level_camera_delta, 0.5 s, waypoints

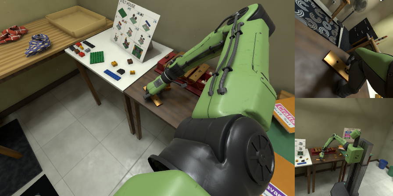R 29 590 465, -14 96 25, -87 0 -49, 29, tips 16 17 107, 16 79 107, 6 43 75, -10 40 66. Base. Head -46 53. Camera 588, 0 80 61, 100 0 0

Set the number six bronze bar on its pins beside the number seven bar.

R498503498500500499496t500505499i501495500m500500498r500500498 B500500500
